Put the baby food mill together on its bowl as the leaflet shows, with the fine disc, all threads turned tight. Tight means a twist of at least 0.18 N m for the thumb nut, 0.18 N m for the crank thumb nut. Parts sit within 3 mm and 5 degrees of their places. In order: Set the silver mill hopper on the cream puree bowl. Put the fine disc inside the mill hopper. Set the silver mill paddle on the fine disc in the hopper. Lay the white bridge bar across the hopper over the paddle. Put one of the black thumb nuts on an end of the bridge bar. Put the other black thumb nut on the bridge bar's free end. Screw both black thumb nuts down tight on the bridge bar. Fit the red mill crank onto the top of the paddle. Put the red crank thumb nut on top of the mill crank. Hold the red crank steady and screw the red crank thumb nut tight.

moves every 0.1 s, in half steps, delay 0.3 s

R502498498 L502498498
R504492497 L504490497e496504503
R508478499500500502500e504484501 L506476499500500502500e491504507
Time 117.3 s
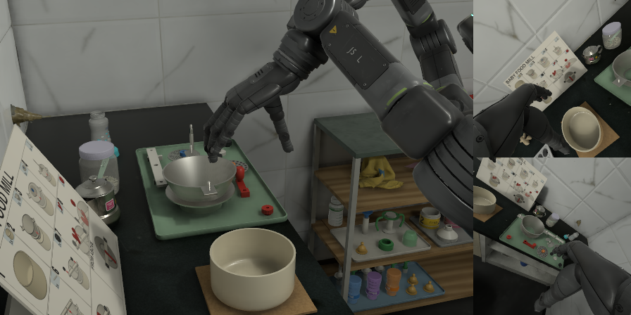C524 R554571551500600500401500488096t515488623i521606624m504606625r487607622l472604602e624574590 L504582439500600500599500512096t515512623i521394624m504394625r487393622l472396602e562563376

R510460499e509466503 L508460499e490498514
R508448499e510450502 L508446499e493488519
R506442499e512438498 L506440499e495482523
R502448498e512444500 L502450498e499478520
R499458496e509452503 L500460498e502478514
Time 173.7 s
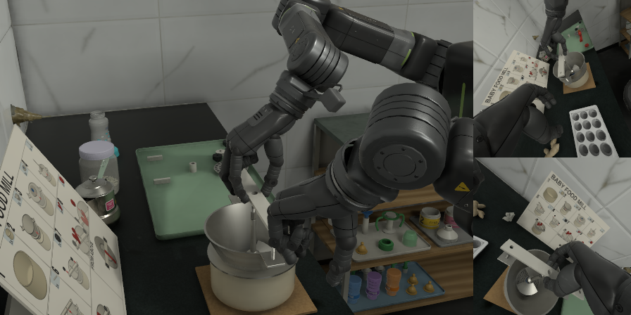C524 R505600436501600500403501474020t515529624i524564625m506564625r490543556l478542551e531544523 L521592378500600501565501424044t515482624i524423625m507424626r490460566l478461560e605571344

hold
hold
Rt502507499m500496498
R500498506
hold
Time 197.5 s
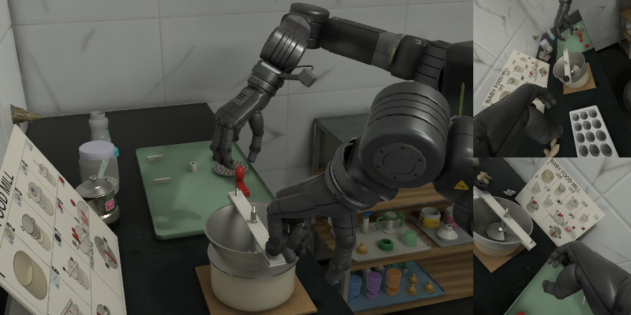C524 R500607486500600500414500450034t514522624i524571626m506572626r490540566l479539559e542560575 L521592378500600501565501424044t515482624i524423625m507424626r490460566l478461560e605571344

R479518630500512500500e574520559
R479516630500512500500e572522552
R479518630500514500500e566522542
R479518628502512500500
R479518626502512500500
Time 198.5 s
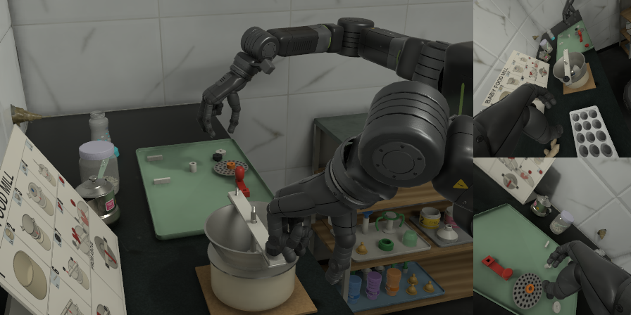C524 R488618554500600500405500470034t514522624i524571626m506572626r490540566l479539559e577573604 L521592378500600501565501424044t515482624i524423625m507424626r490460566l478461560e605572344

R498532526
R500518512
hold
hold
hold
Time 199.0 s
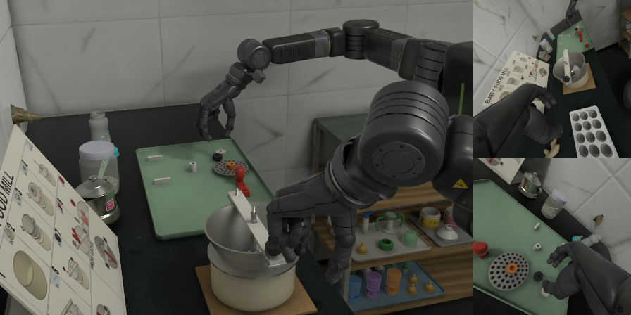C524 R485629571501600500404501473034t514522624i524571626m506572626r490540566l479539559e581575605 L521592379500600501565501424044t515482624i524423625m507424626r490460566l478461560e605572344

hold
hold
R502496494
hold
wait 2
R502516498
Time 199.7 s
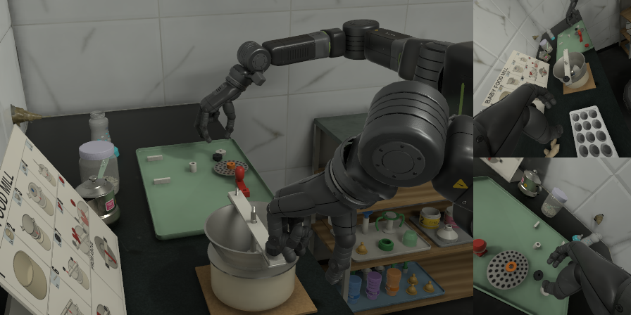C524 R485630571500600501404501473034t514522624i524571626m506572626r490540566l479539559e581575605 L521592379500600501565501424044t515482624i524423625m507424626r490460566l478461560e605572344

R502536498
R502550500
R500550500498500502500
R500542500
R502528500
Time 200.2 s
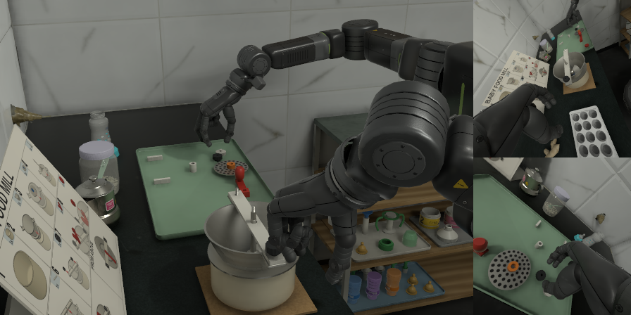C524 R485633571501600501404501473034t514522624i524571626m506572626r490540566l479539559e581575605 L521592378500600501565501424044t515482624i524423625m507424626r490460566l478461560e605572344

R502512498
R502502498
hold
hold
Rt501506500i500494500m500494500 Lt500496500i500505500m500504499
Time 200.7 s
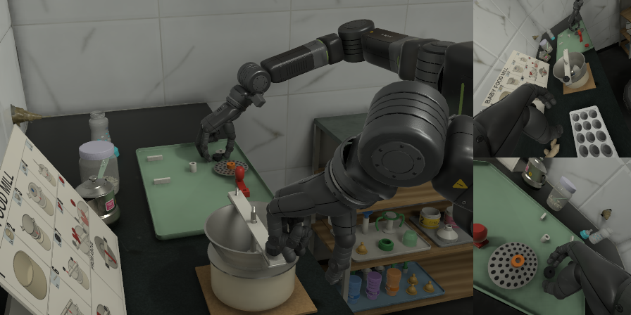C524 R485643571500600500404500473034t514522624i524571626m506572626r490540566l479539559e579575605 L521592379500600501565501424044t515482624i524423625m507424626r490460566l478461560e605572344

Rt501510500
Rt500505500i500494500m500494500 Lt500498500i500500501m500501500
Rt500504500i500495500m500494500 Lt501494499i500501500m500503500r500500498l500500499
Rt500501499i500498499m500498499 Lt500499500m500501500r500500499
Rt501507498i499497498m500498498r500500498l500500499 Lt500495499i500505499m500503499r500500499
Rt501512497i499496499m500497498r500500497l500500497 Lt500502501i500501500m500499500r500500501l501500500
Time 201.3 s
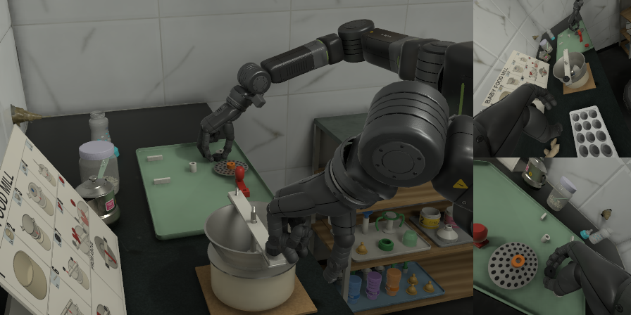C524 R485643571500600500404500473022t515529624i524565626m506566626r490540566l479539559e579575605 L521592378500600501565501424037t515479624i524427625m507427625r490460566l478461560e605572344

Ri499495499m500496498
R502488500i499494499r500500497l501500497 L500500504500490500500
R502470500i499493498m500494498r500500497 L498502512500470500500t500501500
R502444498l501501498 L498502520500454500500
R502420496r500500497l500500498 L498502522500450500500
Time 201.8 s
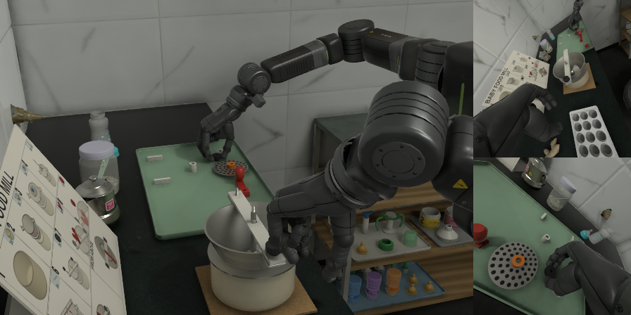C524 R485643571500600500404500473019t515531624i524564626m506565625r490540563l479539557e579575605 L521592379500600501565501424034t515478625i524429625m507428625r490460566l479461559e605572344

R504410486500492500500 L496502522500450500500
R506418466500480500500t501511497m500496499r500500497l500500498 L496504522500450500500
R508432438500464498500 L494504522500448500500
R511448412502450498500 L494504522500448500500e492484504
R513458396500440500500t502511497m500495498r499501499l500501499 L494504522500450500500
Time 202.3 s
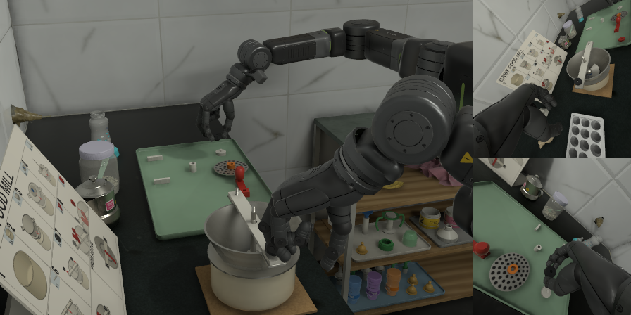C524 R485628570499600500404499471018t515530624i524563625m506564625r491540559l479539554e581575605 L520593383500600500588500453035t515478624i524429625m507428625r490460566l479461559e608571343

R515462390500436500500 L496504522500450500500
R515464392500436500500e444478472 L496504522500450500500e484496504
R515466390500436500500r500502499l500501499e438472464 L496502524500448502500e466486516
R515464392498436500500e434474458 L496502524500448500500
R517466392500436498500 L496504522500450500500
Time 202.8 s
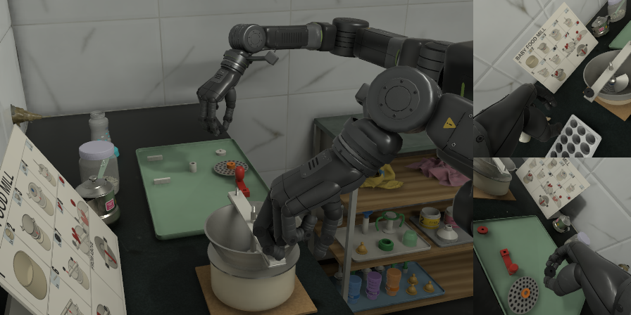C524 R488615548500600501426500432018t515530624i524563625m506564625r490540557l479540552e572572602 L518594389500600500600500497035t515478624i524429625m507428625r490460566l479461559e605568345

R515464392500438500500 L494502522500450500500
R515464392500436500500 L494504522500450500500
R515466392498436500500 L496504522500450500500
R515466392498438500500e429478412 L498504522500450500500e450482540
R517470390500438500500e433478400 L498502524500450500500e450474544
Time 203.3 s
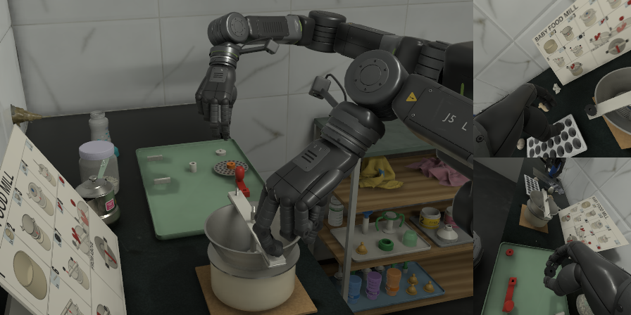C524 R492605516500600501483501402018t515530624i524563625m506564625r490542556l478541551e555566590 L516596396499600500588500547035t515478624i524429625m507428625r490460566l479461559e594564351

R517474390500438500500e437482390 L496502524500450500500e456462544
R517484394500440500500e445494388 L496504522500450500500e458456548
R515490398500444500500e453494382 L496502522500450500500e464450552
R515494402500448500500e463496380 L496502524500450500500e466452556
R515496404500450500500e473498374 L496500524500450500500e468456560
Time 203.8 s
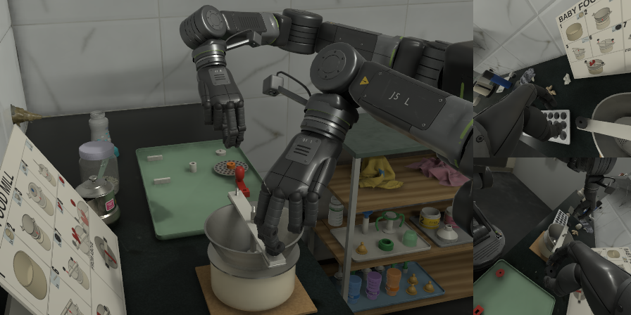C524 R495598490500600500535500406018t515530624i524563625m506564625r490542556l478541551e536561565 L515597402499600500562500579035t515478624i524429625m507428625r490460566l479461559e582559361

R513508420500458500500e483504390 L498502522500450498500e470464560
R510518442500468502500 L496502522500450500500e470466564
R506528466500482502500 L496504524500450500500e474468564
R504532486 L496502526500450500500e478468566
R502526500 L498500520500460500500e482480552
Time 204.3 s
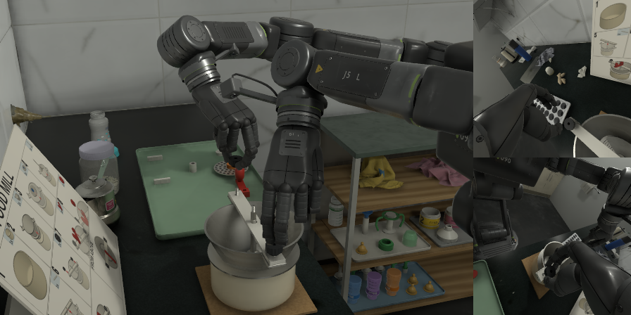C524 R498598463500600500575500434018t515530624i524563625m506564625r490542556l478541551e527561535 L513599408500600500516500599035t515478624i524429625m507428625r490460566l479461559e573547376

R502514504500500500500 L500498510
L502498502
hold
hold
hold
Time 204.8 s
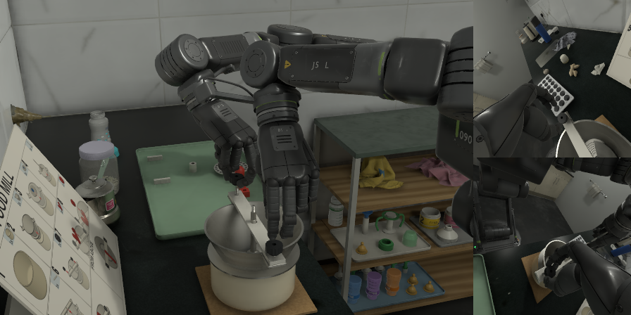C524 R498605460500600500579500439018t515530624i524563625m506564625r490542556l478541551e526563529 L512599413500600499484501599035t515478624i524429625m507428625r490460566l479461559e569540389

hold
R504498502 L502498502
hold
hold
hold
R502508502
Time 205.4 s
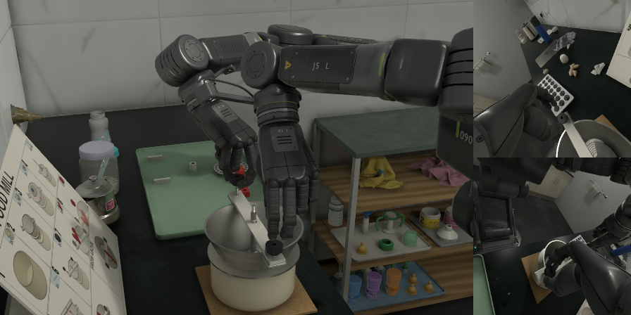C524 R498605460500600500579500439018t515530624i524563625m506564625r490542556l478541551e526564530 L512599413500600500484500599035t515478624i524429625m507428625r490460566l479461559e569541389

R500518502
R500514502
hold
hold
R504500500 L502510500e500496506
R502502500 L502524500e500492510
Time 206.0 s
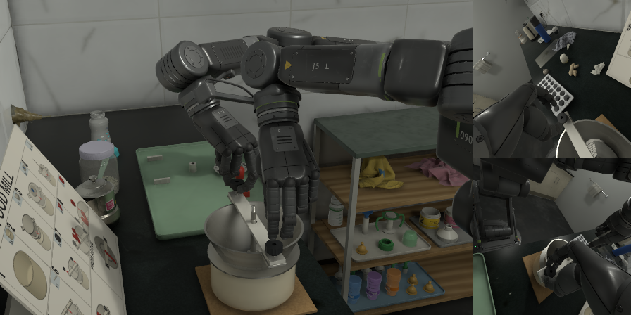C524 R498607461500600500579500439018t515530624i524563625m506564625r490542556l478541551e526565530 L512600413500600500484500599035t515478624i524429625m507428625r490460566l479461559e568541389

R502504500 L502530500
R502504500 L502528500
R502504500 L502528498
R502502500 L502524498
hold
